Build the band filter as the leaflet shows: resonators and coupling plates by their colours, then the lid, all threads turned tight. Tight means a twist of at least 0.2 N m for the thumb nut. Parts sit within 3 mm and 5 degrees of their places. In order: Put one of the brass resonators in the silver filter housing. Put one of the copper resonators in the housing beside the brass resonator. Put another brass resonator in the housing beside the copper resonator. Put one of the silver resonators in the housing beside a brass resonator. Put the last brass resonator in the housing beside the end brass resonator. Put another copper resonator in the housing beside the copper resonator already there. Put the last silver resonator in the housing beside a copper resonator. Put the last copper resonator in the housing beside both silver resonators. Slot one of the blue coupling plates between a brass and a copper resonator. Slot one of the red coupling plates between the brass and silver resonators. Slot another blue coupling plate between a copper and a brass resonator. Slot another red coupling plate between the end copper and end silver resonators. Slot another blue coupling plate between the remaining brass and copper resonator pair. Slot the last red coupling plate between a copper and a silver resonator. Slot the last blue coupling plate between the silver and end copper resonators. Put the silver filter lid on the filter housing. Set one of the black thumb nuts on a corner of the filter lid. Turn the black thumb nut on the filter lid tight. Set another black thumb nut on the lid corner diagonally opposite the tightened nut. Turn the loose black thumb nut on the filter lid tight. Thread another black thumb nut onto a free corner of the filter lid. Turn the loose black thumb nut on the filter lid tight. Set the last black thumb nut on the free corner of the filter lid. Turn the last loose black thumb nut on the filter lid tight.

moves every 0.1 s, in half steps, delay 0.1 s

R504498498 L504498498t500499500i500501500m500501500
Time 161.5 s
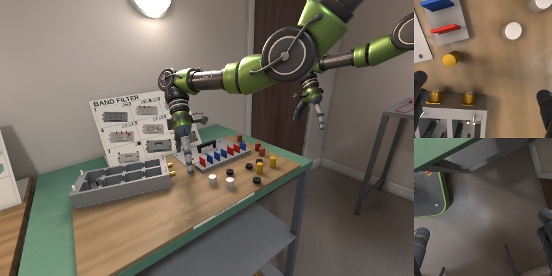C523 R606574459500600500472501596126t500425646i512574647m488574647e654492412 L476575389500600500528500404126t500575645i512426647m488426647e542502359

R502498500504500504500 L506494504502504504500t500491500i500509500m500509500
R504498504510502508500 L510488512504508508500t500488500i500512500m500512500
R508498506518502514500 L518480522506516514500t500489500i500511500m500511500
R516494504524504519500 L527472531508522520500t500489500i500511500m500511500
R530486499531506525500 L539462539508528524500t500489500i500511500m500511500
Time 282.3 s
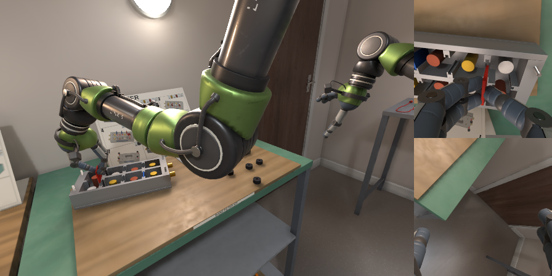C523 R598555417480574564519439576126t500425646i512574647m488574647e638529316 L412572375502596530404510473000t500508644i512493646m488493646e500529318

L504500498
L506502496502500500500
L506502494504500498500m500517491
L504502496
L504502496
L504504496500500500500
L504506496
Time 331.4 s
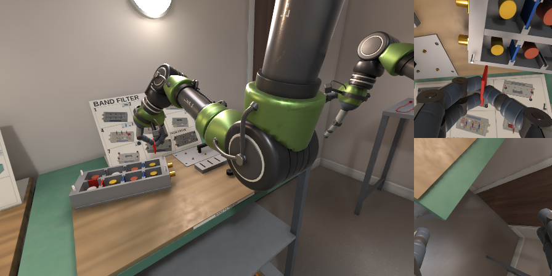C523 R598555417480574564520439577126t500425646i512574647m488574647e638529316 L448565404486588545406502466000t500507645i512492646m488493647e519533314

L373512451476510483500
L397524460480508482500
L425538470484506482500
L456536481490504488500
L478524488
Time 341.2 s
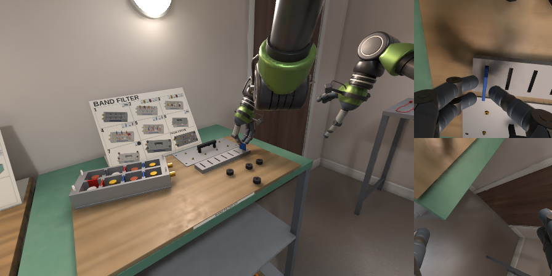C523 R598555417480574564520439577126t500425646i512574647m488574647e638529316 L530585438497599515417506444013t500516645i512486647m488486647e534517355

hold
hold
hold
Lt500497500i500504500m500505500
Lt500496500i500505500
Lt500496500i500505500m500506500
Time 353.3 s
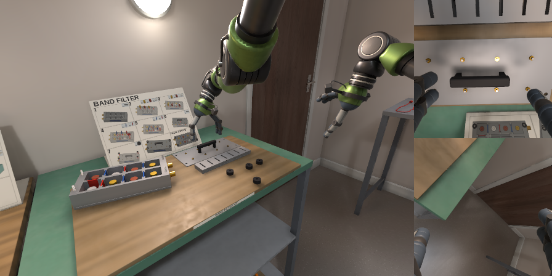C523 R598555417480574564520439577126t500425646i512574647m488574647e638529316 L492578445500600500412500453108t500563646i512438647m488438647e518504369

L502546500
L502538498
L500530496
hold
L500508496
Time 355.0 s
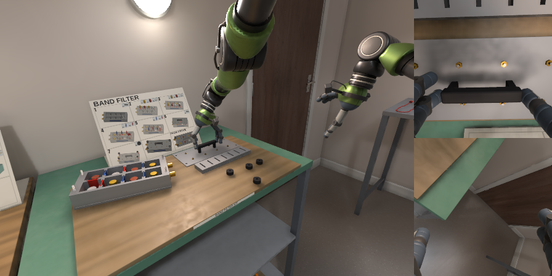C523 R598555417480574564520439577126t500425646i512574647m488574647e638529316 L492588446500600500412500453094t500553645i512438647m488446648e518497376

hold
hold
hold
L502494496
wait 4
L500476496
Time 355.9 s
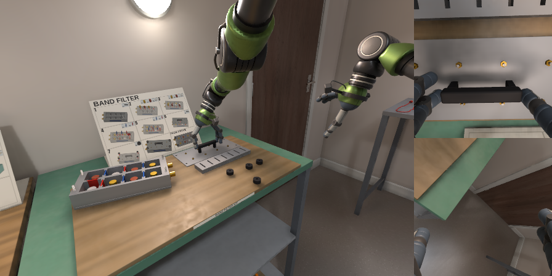C523 R598555417480574564520439577126t500425646i512574647m488574647e638529316 L492588446501600500412501453093t500552645i512438647m488446648e518498375

L500454496
L496424492500502502500
L492406484500506500500
L477390466500508500500
L459392445500508500500
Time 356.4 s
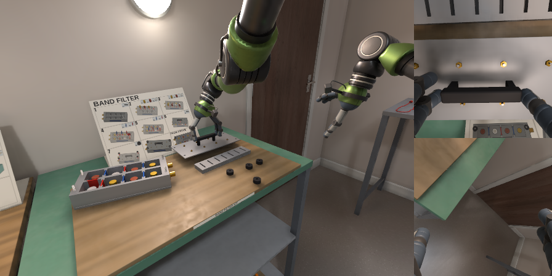C523 R598555417480574564520439577126t500425646i512574647m488574647e638529315 L492577445500600500411500454093t500552645i512438647m488445648e518504370

L438412421500508500500
L424440402500510500500
L414466390500510500500
L410482386500512500500
L408492384500512502500
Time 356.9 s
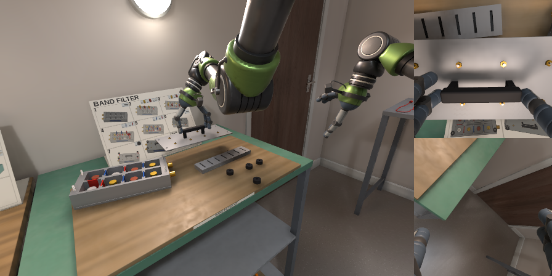C523 R598555417480574564520439577126t500425646i512574647m488574647e638529315 L480564431500600500409500460093t500552645i512438647m488445648e515517354

L410496386500512502500
L410496384498512502500
L410496386498512500500
L410496384500512500500
L410496384500512502500
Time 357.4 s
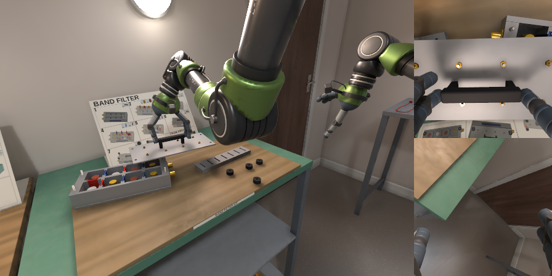C523 R598555417480574564520439577126t500425646i512574647m488574647e638529316 L460564406500600500405500468093t500552645i512438647m488445648e512526336

L410494384500512502500
L410494386500510502500
L410494386500510502500
L412496388500510502500
L418500394500510502500
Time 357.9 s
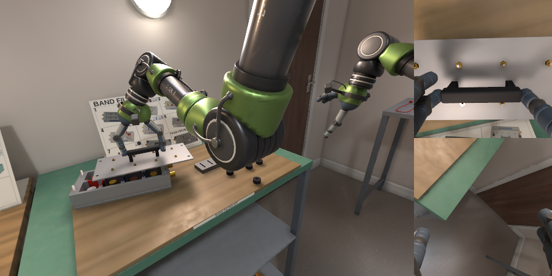C523 R598555417480574564519439576126t500425646i512574647m488574647e638529316 L442564383500600500403500476093t500552645i512438647m488445648e511530323

L426504406500508502500
L440512423
L457518443500504502500
L475514465
L490508482
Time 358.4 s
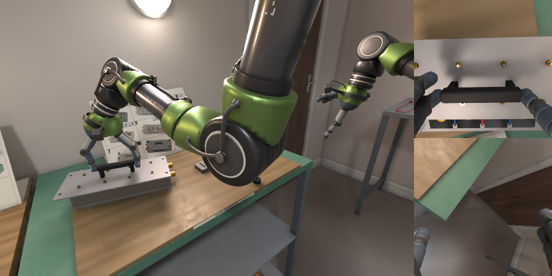C523 R598555417480574564519439576126t500425646i512574647m488574647e638529316 L429566367500600500402500480093t500552645i512438647m488445648e510531316

L498500492
hold
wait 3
L504496500
L504496502
hold
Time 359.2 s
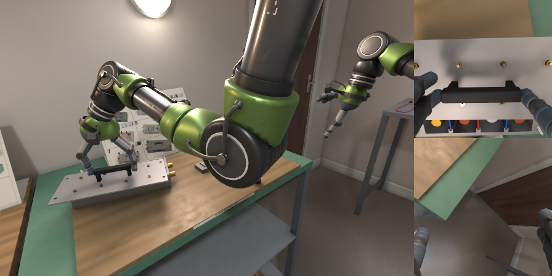C523 R598555417480574564519439576126t500425646i512574647m488574647e638529316 L428567366499600500402499481093t500552645i512438647m488445648e510532315

hold
hold
L498496516
L495496534500500498500
L491498558
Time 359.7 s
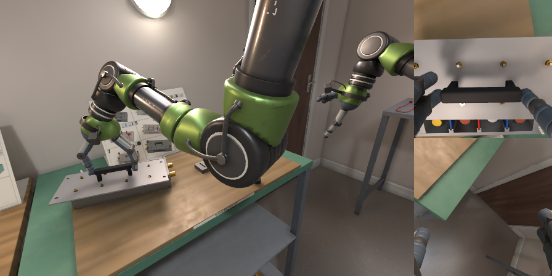C523 R598555417480574564519439576126t500425646i512574647m488574647e638529316 L428567366499600500402499481093t500552645i512438647m488445648e510531316

L488498572500500498500
L488500576500502498500
L490500574
L491502560500500498500
L495504544500500498500
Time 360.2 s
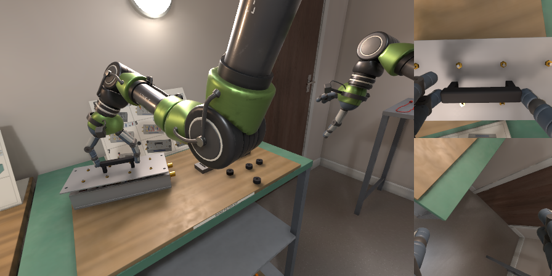C523 R598555417480574564519439577126t500425646i512574647m488574647e638529316 L425568380501600499402501481093t500552645i512438647m488445648e503528324

L497502526
L500500512
hold
hold
hold
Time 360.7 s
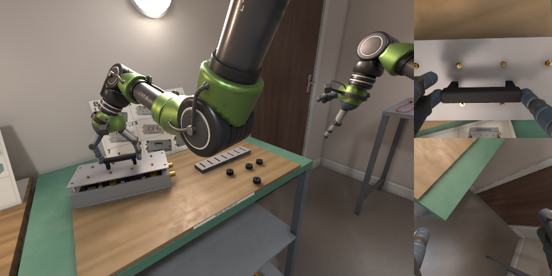C523 R598555417480574564519439576126t500425646i512574647m488574647e638529316 L424570386502600499402502481093t500552645i512438647m488445648e500526329

hold
L502496498
L502498498
L502500498
L502504498
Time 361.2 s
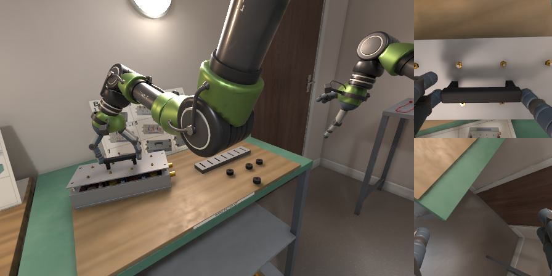C523 R598555417480574564519439576126t500425646i512574647m488574647e638529316 L424570386502600499402502481093t500552645i512438647m488445648e500526328

L502506498
L502508498
L502508498
L502510500
L502510500
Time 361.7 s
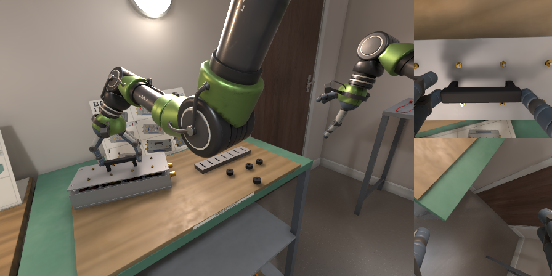C523 R598555417480574564519439576126t500425646i512574647m488574647e638529316 L424572386502600499402502481093t500552645i512438647m488445648e500526328

L502510500
L502510498
L504508498
L504504498
hold
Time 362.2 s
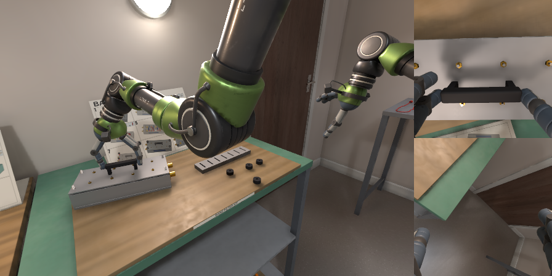C523 R598555417480574564519439576126t500425646i512574647m488574647e638529316 L424575386502600499402502481093t500552645i512438647m488445648e501526328

hold
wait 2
L502500498498500500500t500493500m500511501
L502498498t500499500m500500501
L502486498t500502500i500498500m500499500
L502474498500500500500t500503500i500497500m500498500
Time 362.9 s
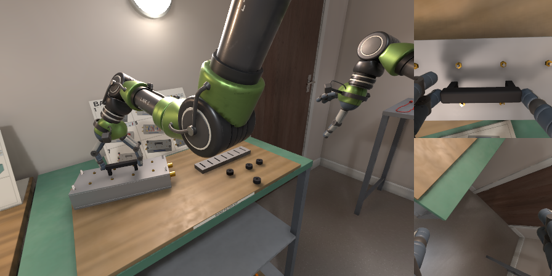C523 R598555417480574564519439576126t500425646i512574647m488574647e638529316 L424575386502600499402502481095t500553645i512438647m488444648e501526328

L502464500t500504500i500495500m500497500
L502462498t500509500i500495500m500494500
L502470498t500509500i500498500m500494499
L502482498t500506501i500503500m500498499
Li500506500
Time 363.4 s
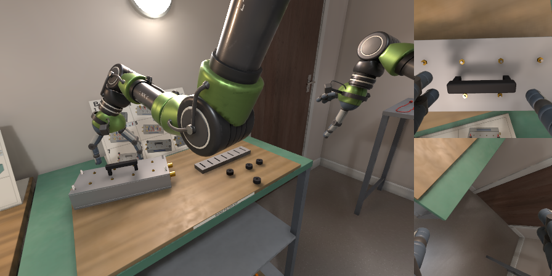C523 R598555417480574564520439576126t500425646i512574647m488574647e638529316 L424569386502600499402502481110t500562645i512432646m488438648e500526329

hold
hold
hold
L522498502502500502500t500492500i500508500m500507500
L546496503502498502500t500488500i500512500m500511500
L578496506504498504500t500489500i500512500m500511500
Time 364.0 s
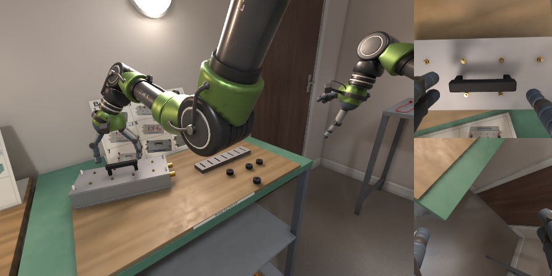C523 R598555417480574564519439576126t500425646i512574647m488574647e638529316 L424569386502600499402502481106t500562646i512440647m488440647e500526329

L600496510504498506500t500489500i500512500m500511500
L624498513506496506500t500489500i500512500m500511500
L638498515506496506500t500489500i500512500m500511500
L648500515506496504500t500489500i500512500m500511500
L652500515506496502500t500488500i500512500m500512500
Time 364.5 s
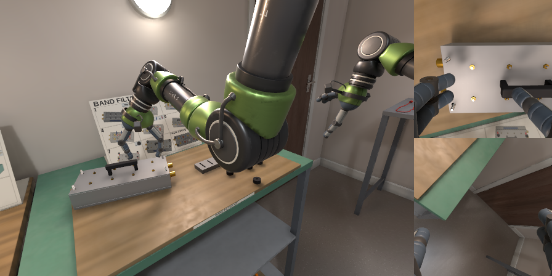C523 R598555417480574564520439576126t500425646i512574647m488574647e638529316 L447569389498600503402498479066t500543646i512460647m488458647e512530323

L652500515506496500500t500488500i500512500m500512500
L652500517504494498500t500488500i500510500m500512500
L652500517t500492498i500506499m500506499
L652498517500496496500t500497500i500503500m500503500
L652500517498496496500t500492498i500506499m500507498
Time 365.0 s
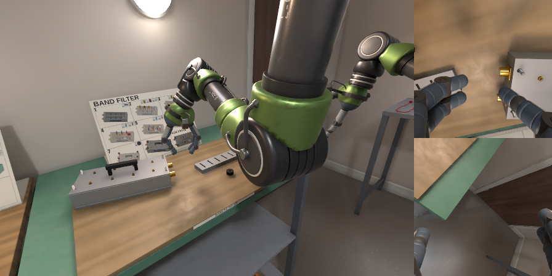C523 R598555417480574564520439576126t500425646i512574647m488574647e638529316 L477569393497600505403498476036t500527645i512474646m488473647e522533315

L650500517496496494500t500483495i500513497m500514496
L640506517494496496500t500496499i500503499m500504499
L626512515492496496500t500505502i500496501m500497501
L600522512494496496500i500493502
L574530508494498496500t500506502
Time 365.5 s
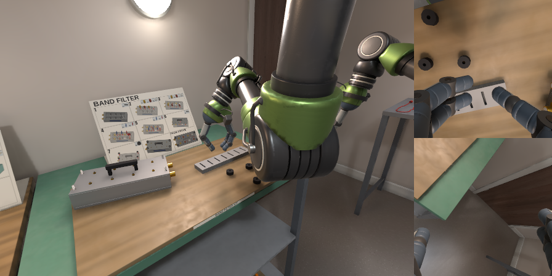C523 R598555417480574564520439577126t500425646i512574647m488574647e638529316 L505570397498600502404499473026t500522644i512478646m488478646e526533315

L544526503
hold
hold
hold
hold
hold
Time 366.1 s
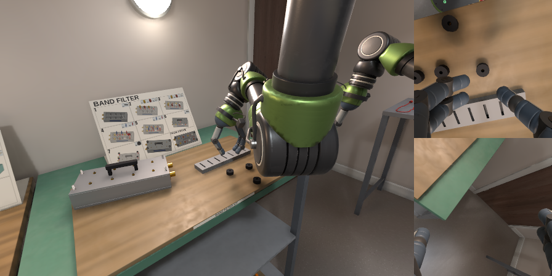C523 R598555417480574564520439576126t500425646i512574647m488574647e638529316 L512574397500600500404500472032t500525646i512476646m488476646e527533317

hold
hold
L498500498
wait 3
R500500498 L500500498
R500510498e500510500 L500510498e500510500
R500526498e500528500 L500526498e500528500
R500544498e500544500 L500544498e500544500
R500552498e500554500 L500552498e500554500
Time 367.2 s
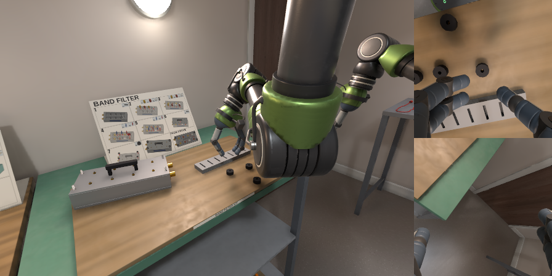C523 R598556417480574564520439576126t500425646i512574647m488574647e638530316 L512575398500600500404500473032t500525646i512476646m488476646e527534317

R500548498e500552500 L500548498e500552500
R500532498e500538500 L500532498e500538500
hold
hold
hold
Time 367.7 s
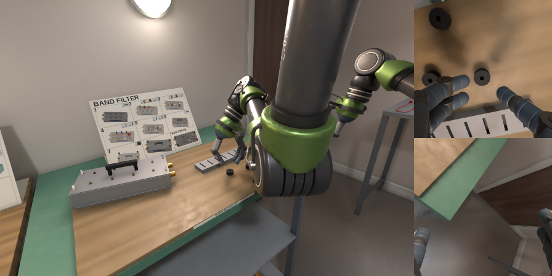C523 R598565417480574564520439576126t500425646i512574647m488574647e638539316 L512584398500600500404500472032t500525646i512476646m488476646e527543317

hold
L502504496500506500500
L502506496500512500500
L502510496500520500500
L502512496500526500500
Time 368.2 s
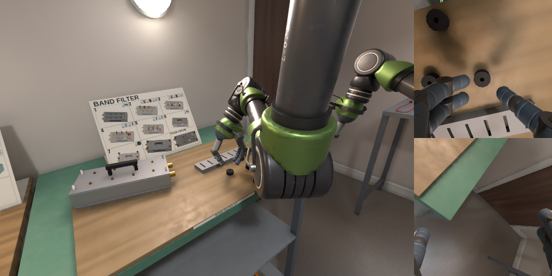C523 R598565417480574564520439576126t500425646i512574647m488574647e638539316 L512584397500600500403500475032t500525646i512476646m488476646e527543317

L500520496500524500500
L500528498502518500500
L500536498
L500538498
L502534498
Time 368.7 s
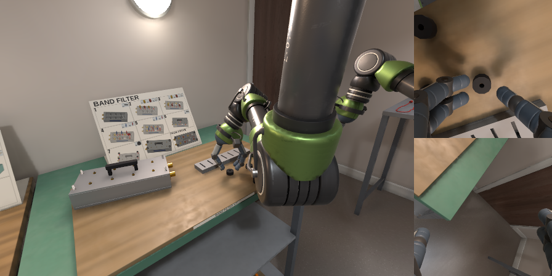C523 R598565417480574564520439577126t500425646i512574647m488574647e638539316 L512590397500600500401500489032t500525646i512476646m488476646e527543314

L502528498
L502520498
L500510498500500500500
hold
hold
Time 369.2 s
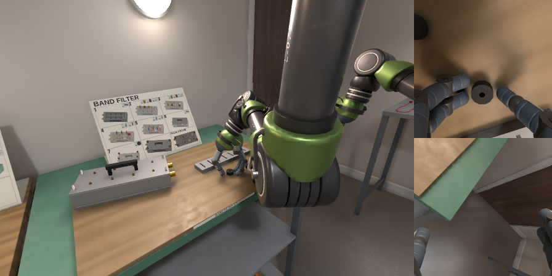C523 R598565417480574564520439577126t500425646i512574647m488574647e638539316 L512594397500600500401500489032t500525646i512476646m488476646e527543313

hold
Lt500495500i500505500m500504500
hold
Lt500495500
Lt500495500i500505500m500504500
Lt500495500i500505500m500504500
R502500498 Lt500494500i500505500
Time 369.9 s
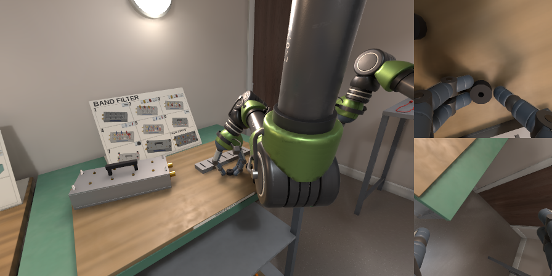C523 R598565417480574564520439577126t500425646i512574647m488574647e638539316 L512594397500600500401500489024t500521646i512481647m488480646e527543313

Lt500494499i500502500m500504500
Lt500499499i500500499m500504500
Lt500497499i500502499m500501500
Lt500494498i500505498m500502499
Lt500490497i500508498m500504498
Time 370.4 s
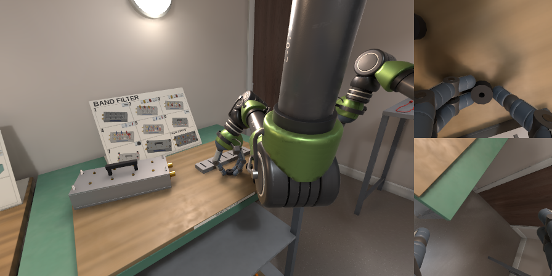C523 R598565417480574564520439576126t500425646i512574647m488574647e638539316 L512594397500600500401500489019t500519646i512483646m488483647e527543313

Lt500489496i500508498m500506498
L500490498
L498470496500498500500
L482450494500494500500t500491497
L458436489500488500500i500509497
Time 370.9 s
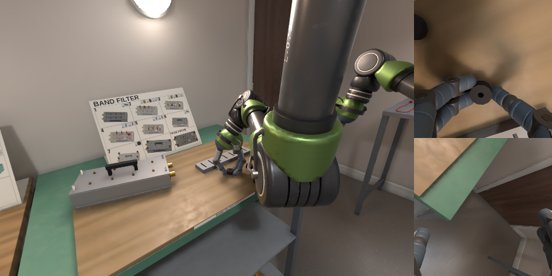C523 R598565417480574564520439577126t500425646i512574647m488574647e638539316 L512594397500600500401500489017t500517645i512483647m488483646e527543313

L428434484500482500500
L400436478500476500500
L379442473500472500500
L369448471500468500500
L363452469500466500500
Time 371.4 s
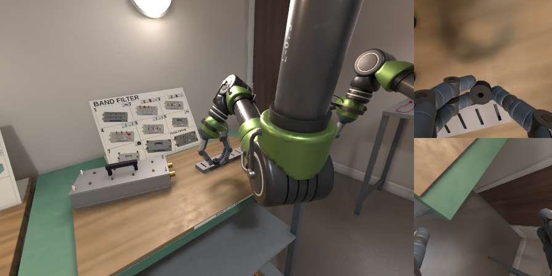C523 R598565417480574564520439577126t500425646i512574647m488574647e638539316 L500582395500600500402500479017t500517645i512483647m488483646e525543315

L363452469500466502500
L367456469498468502500
L377458473498472502500
L393464476500478502500
L414470480500482502500
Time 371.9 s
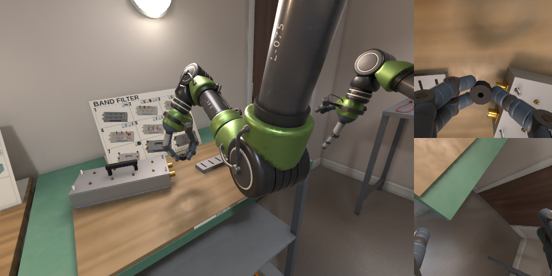C523 R598565417480574564520439577126t500425646i512574647m488574647e638539316 L471572389501600500410500456017t500517645i512483647m488483646e519542321

L438478483500488502500
hold
hold
Lt500492498m500507497
hold
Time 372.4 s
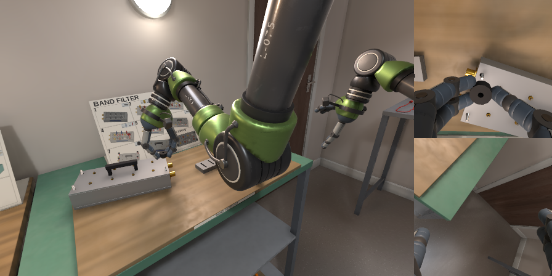C523 R598565417480574564520439576126t500425646i512574647m488574647e638539316 L459568386500600500414500448017t500517645i512483647m488483646e514541324

hold
L500510500500500498500
L500522500500500496500
L500532500
L500534500
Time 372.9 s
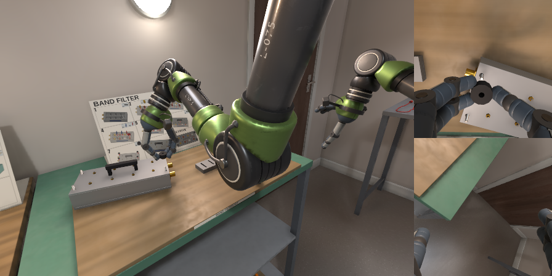C523 R598565417480574564520439576126t500425646i512574647m488574647e638539316 L459569386500600500414500448017t500518646i512484647m488484646e514540324

L500532498
L500528498
L502526498
L502522498
L502514498
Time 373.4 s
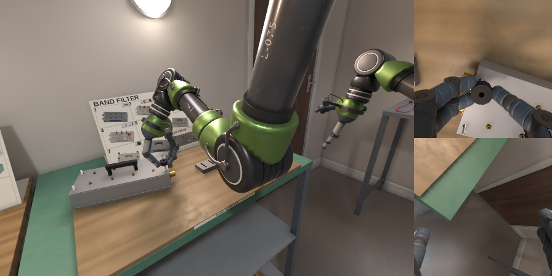C523 R598565417480574564520439576126t500425646i512574647m488574647e638539316 L458576386502600500414501448017t500518646i512484647m488484646e515541323

hold
hold
hold
hold
Lt500496499i500504499m500503499
Lt500500501i500501500m500501500
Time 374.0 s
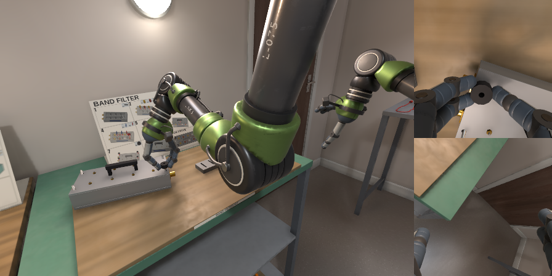C523 R598565417480574564520439576126t500425646i512574647m488574647e638539316 L458578386502600500414501448017t500518646i512484647m488484646e515541322

Lt500501500i500498500m500499500
Lt500502500i500497500m500497500
Lt500503499i500496500m500496500
hold
hold
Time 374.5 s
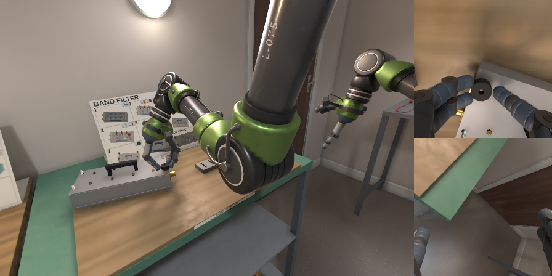C523 R598565417480574564520439576126t500425646i512574647m488574647e638539316 L458578386502600500414501448023t500521646i512481647m488481646e515541322

hold
L514502492
L538508479500500502500
L536510497
L503508542
L463504559
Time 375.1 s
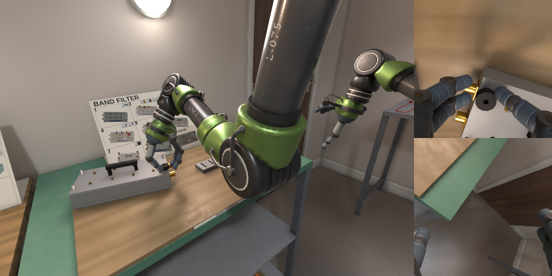C523 R598565417480574564519439576126t500425646i512574647m488574647e638539316 L462579384501600500414501448027t500523646i512479647m488479646e517542320

L435502537
L450500487t500493499
L493498430t500497499
L538496419t500499500
L569498447500500502500i500506498
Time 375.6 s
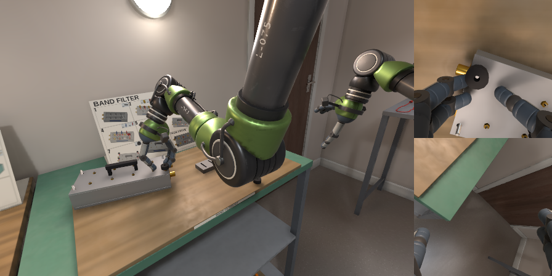C523 R598566418480574564520439577126t500425646i512574647m488574647e638539316 L455579388501600500414501448029t500522646i512473648m488479646e513540324

L552498505t500501500i500507498m500502500
L507500564i500502499m500505499
L462500577m500501500
L433500545
L450500489t500495499i500499500
